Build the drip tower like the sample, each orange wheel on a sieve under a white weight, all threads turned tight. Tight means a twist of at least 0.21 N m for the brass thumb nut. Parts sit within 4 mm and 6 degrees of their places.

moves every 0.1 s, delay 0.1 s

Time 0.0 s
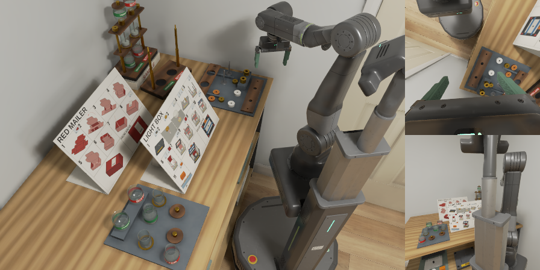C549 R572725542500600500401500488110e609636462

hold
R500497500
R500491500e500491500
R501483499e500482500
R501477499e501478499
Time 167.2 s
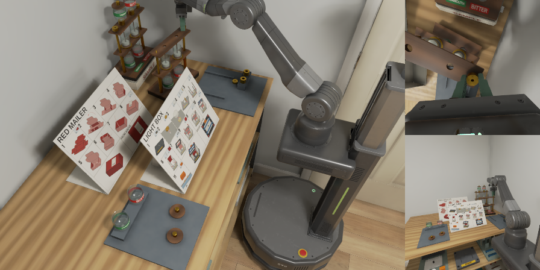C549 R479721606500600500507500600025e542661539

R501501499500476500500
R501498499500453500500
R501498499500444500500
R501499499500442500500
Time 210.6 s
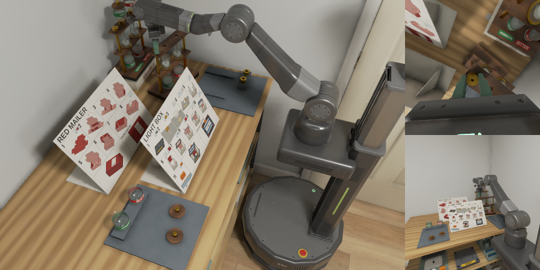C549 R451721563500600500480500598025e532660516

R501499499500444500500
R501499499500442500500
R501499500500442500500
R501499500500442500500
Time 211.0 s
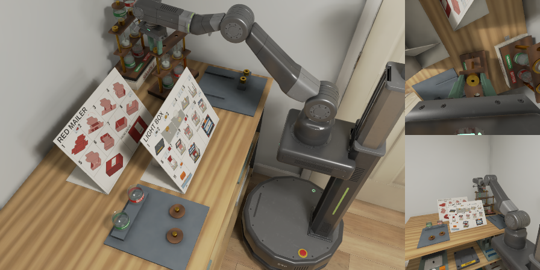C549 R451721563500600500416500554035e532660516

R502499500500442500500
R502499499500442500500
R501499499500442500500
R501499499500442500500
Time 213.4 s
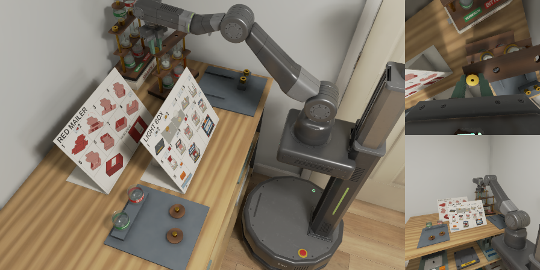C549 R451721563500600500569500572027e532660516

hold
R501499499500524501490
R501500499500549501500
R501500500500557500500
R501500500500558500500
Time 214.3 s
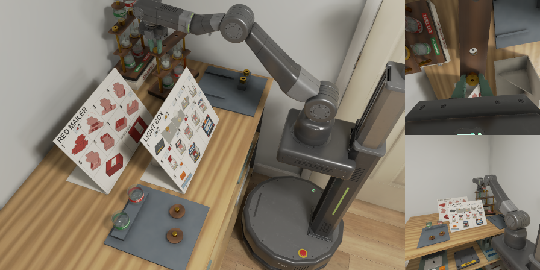C549 R451721563500600500585500447027e532660516

R502500499500558500500
R502500499500559500500
R502500499500559500500
R502500499500558500500
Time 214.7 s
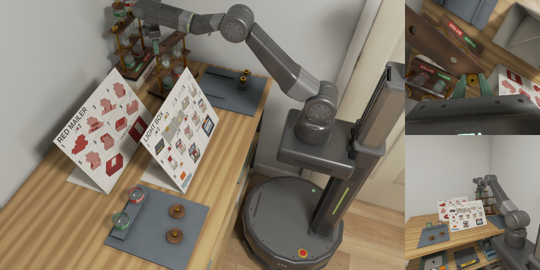C549 R451721563500600500511500401027e532660516

R502500499500558500500
R502500499500558500500
R502500499500558500500
R502500499500558500500
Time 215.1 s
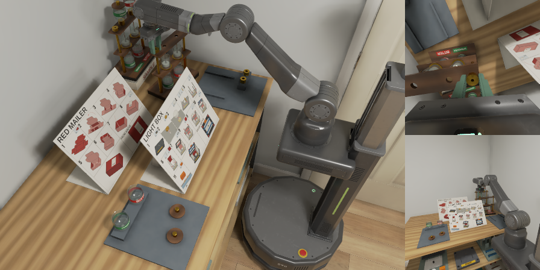C549 R451721563500600500430500429027e532660516

R502500499500558500500
R502500498500558500500
R502500498500558500500
R502500498500558500500
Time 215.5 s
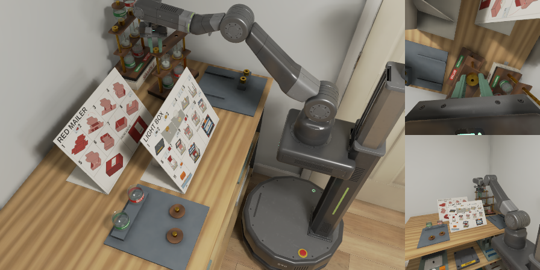C549 R451722563500600500400500509027e532660516

R501500498500558500500
R501500498500558500500
R501500499500558500500
R501500499500554500510
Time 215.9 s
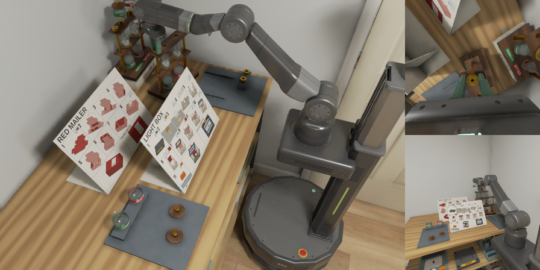C549 R451722563500600500445500583027e532660516

R501500499500533500508
R501500499500506500500
R501500499500476500500
R501499499500453501500
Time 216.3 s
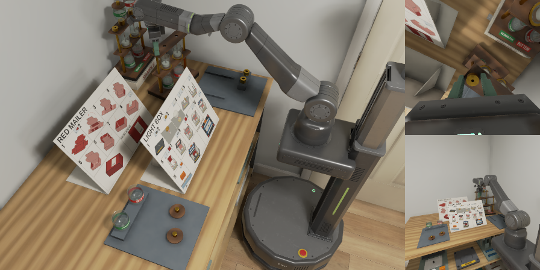C549 R451722563500600500474500597037e531660516

R501498499500444501500
R502498500500443500500
R501499500500442500500
R501500500500442500500
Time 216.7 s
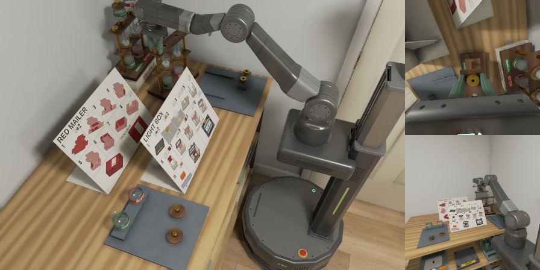C549 R451722563500600500411500545035e532659516

R501500499500442500500
R501499499500442500500
R501499499500442500500
R502499500500442500500
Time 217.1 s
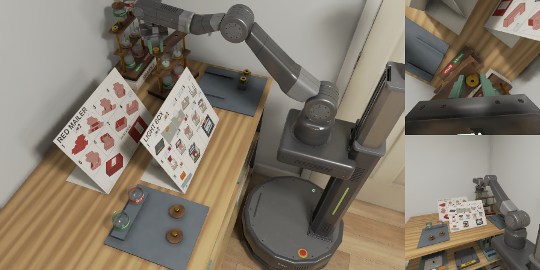C549 R451722563500600500409500459035e532660516

R502499500500442500500
R501499500500442501500
R501499499500443501500
R501499499501443500500
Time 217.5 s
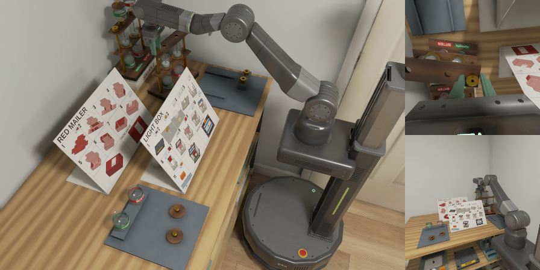C549 R451722563500600499475499403035e532659516

R501499499501442500500
R501500499500442500500
R501499500500442500500
R501499500500442500500
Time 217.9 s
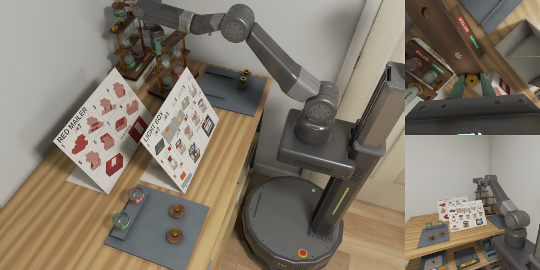C549 R451722563500600500559500419035e532659516

R501499500500442500500
R501500500500442500500
R502499499500442500500
R502499499500442501500
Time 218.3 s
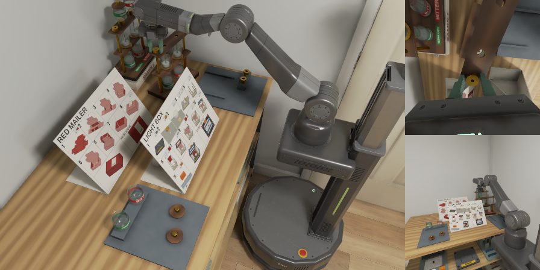C549 R451722563500600500600500495035e531660517

R501499499500443501500
R501499500501447500485
R501499500501466500500
R501499499500487500500
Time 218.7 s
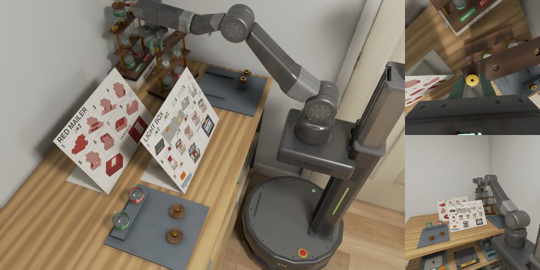C549 R451722563500600500573500569035e532659516

hold
hold
hold
hold
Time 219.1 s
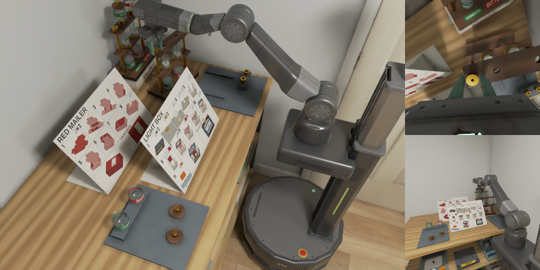C549 R451722563500600500569500572028e532659516

hold
hold
R501500500500525500500
R501500500500550500490
R501500500500557500500
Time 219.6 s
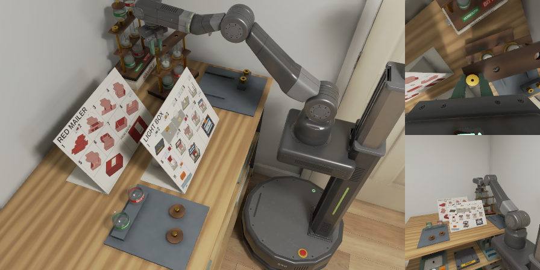C549 R451722563500600500579500561027e532660516

R501500500500558500500
R501500500500558500500
R502500500500558500500
R502500500500558500500
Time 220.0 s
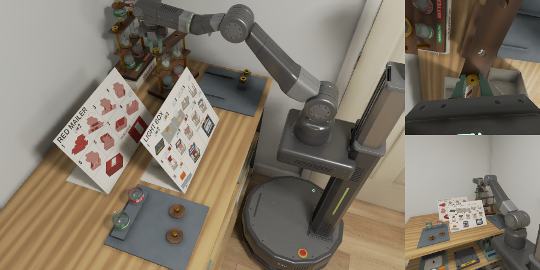C549 R451722563500600500597500477027e531660516

R502500500500558500500
R502500499500559500500
R502500499500559500500
R502500499500558500500
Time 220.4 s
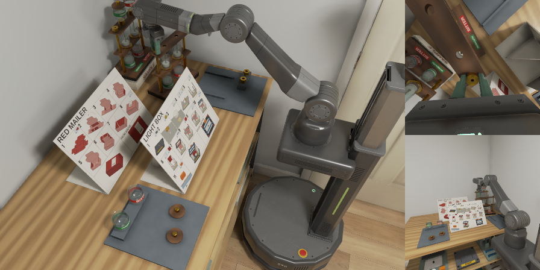C549 R451722563500600500543500410027e532660516

R502500499500558500500
R502500499500558500500
R502500499500558500500
R502500499500558500500
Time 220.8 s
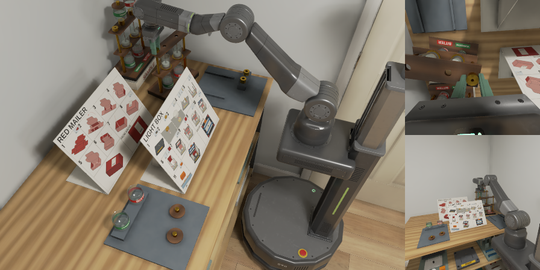C549 R451722563500600500457500410027e532660516

R502500499500558500500
R502500498500558500500
R502500498500558500500
R502500498500558500500
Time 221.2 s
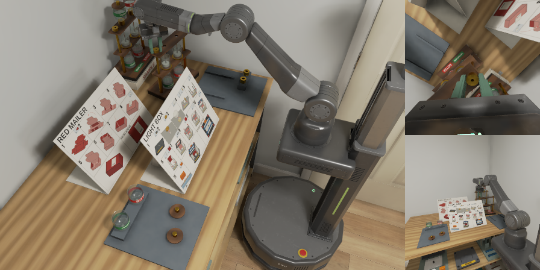C549 R451722563500600500403500476027e532659516

R502500498500558500500
R501500498500558500500
R501500498500558500500
R501500498500558500500
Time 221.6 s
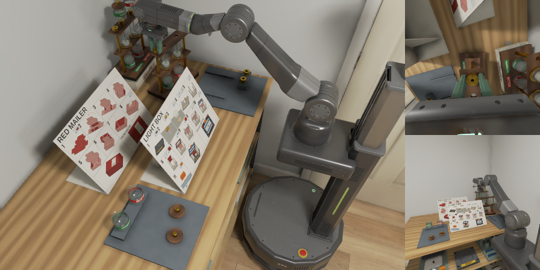C549 R451722563500600500421500561027e532660516

R501500498500554500510
R501500499500533500508
R501500499500507500500
R501499499500477500500
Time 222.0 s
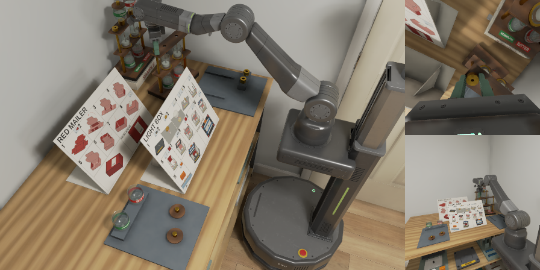C549 R451722563500600500481500598037e532660516

R501499499500453501500
R501499499500443501500
R502499500500442500500
R501499500500442500500
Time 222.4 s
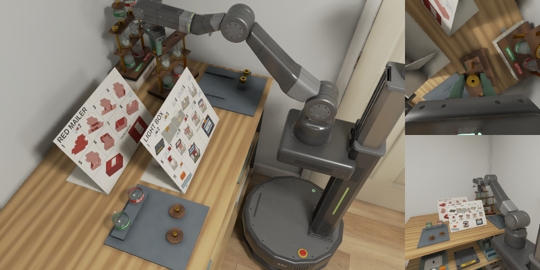C549 R451722563499600500430500572035e532659516

R501499500500442500500
R501499499500442500500
R501499499500442500500
R501499499500442500500
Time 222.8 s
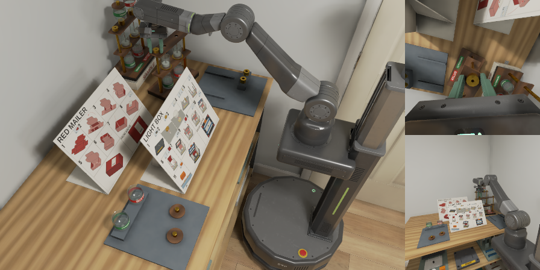C549 R451722563500600500400500491035e532659516

R501499500500443500500
R501500500500443500500
R502500500501442500500
R502499499501442500500
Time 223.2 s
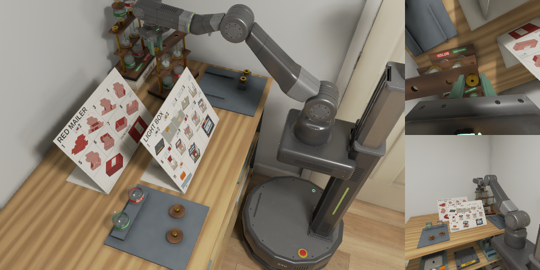C549 R451722563500600499444500417035e531660517

R501498499500442500500
R501499500500442500500
R501500500500442500500
R501499499500442500500
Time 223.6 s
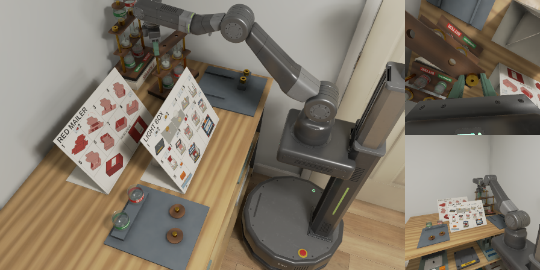C549 R451722563500600500529500404035e532659516

R501499499500442500500
R501499499500442500500
R501499500500443500500
R501500500500443501500
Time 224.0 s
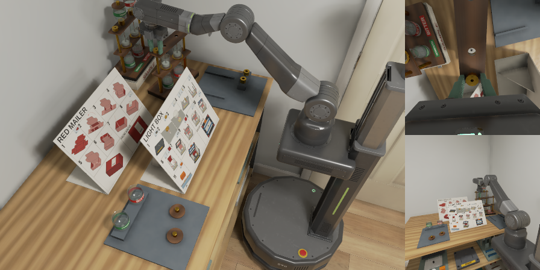C549 R451722563500600500593500462035e532660516

R501500500500442501500
R502499499500442500500
R501499499500446500485
R501499499500466500500
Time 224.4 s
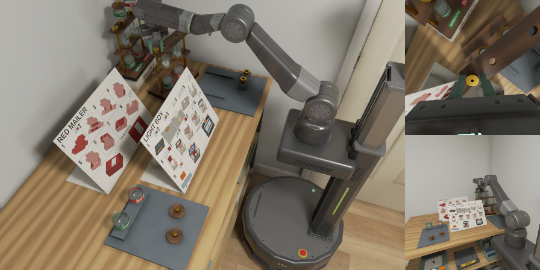C549 R451722563500600500588500547035e532660516

R501499500500488500500
hold
hold
hold
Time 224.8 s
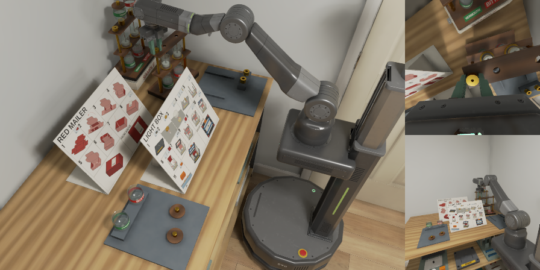C549 R451722563500600500570500572027e531660516

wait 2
R501499499500524501490
R501499499500549500500
R501499499500558500500
R501499499500558500500
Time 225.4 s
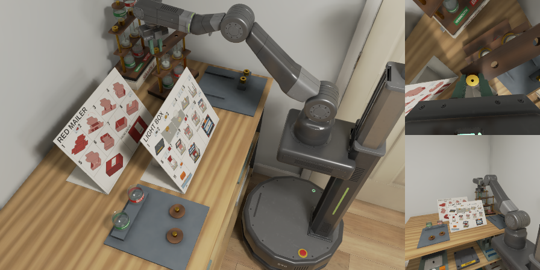C549 R451722563500600500591500542027e532660516

R502499500500558500500
R502499500500558500500
R502499499500558500500
R502500499500558500500
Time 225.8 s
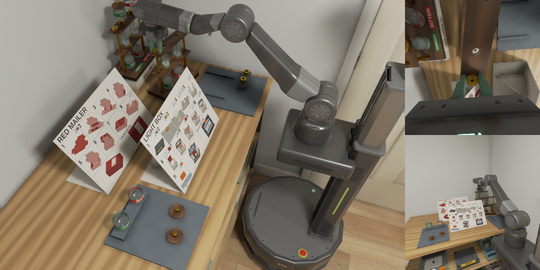C549 R451722563500600500590500456027e532659516

R502500499500558500500
R502500499500558500500
R502500499500558500500
R502500499500558500500
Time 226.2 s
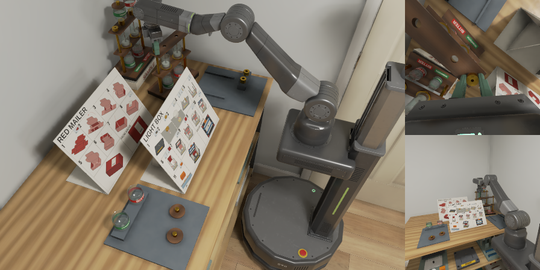C549 R451722563500600500522500403027e532659516

R502500499499558500500
R501500499499558500500
R501500499499558500500
R501500499499558500500
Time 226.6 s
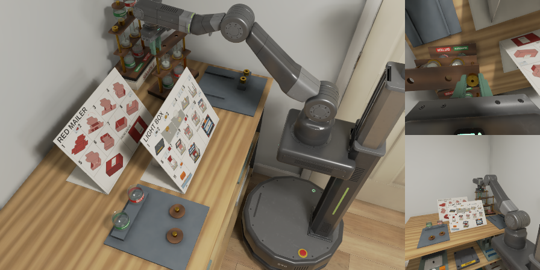C549 R451722563500600500438500421026e532659516

R501500499499558500500
R501500499499558500500
R502500499500558501500
R502500499500558501500
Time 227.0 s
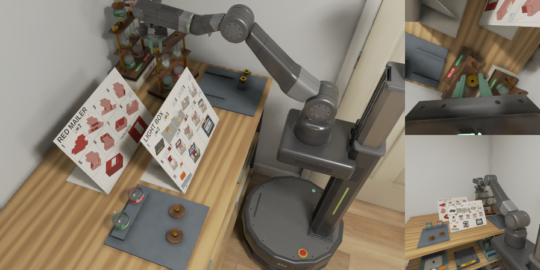C549 R451722563500600500400500498026e531660516

R502500499500558500500
R502500499500558500500
R502500499500558500500
R502500499500554501510
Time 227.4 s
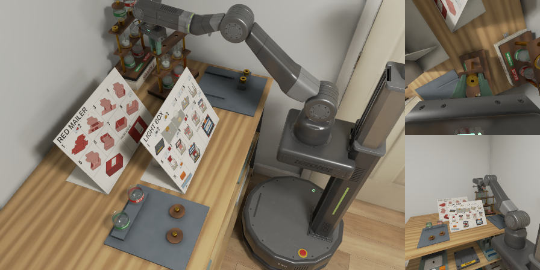C549 R451722563500600500436500576025e532660516

R502500499500533501500
R502500499500507500500
R501499500500477500500
R501499500500453500500
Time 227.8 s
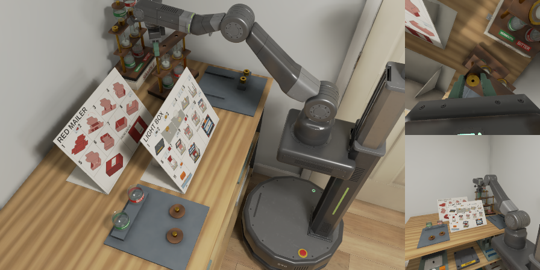C549 R451722563500600500480500598035e532659516

R501499500500443500500
R501498499500442500500
R501499499500442500500
R501499499500442500500
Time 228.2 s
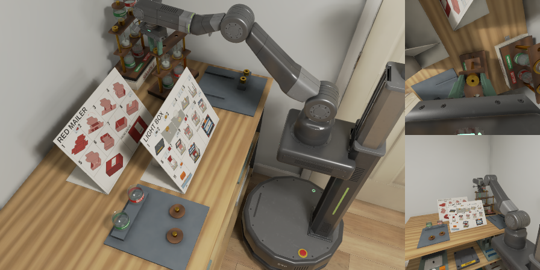C549 R451722563500600500416500554035e532659516

R501499500500442500500
R501499500500442500500
R501500500500443500500
R501500499500443500500
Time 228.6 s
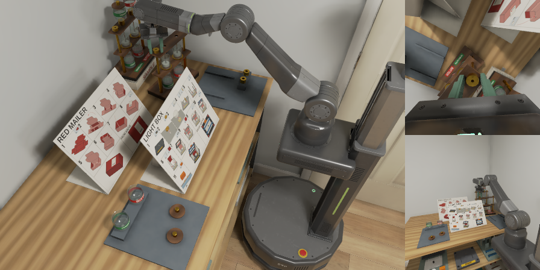C549 R451722563500600500405500469035e532660516

R502499499500442500500
R502499499500442500500
R501499500500442500500
R501499500500442500500
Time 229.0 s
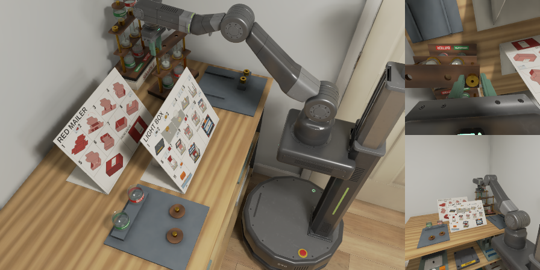C549 R451722563500600500464500407035e532659516

R501499500500442500500
R501499499500442500500
R501500499500442500500
R501500499500442501500
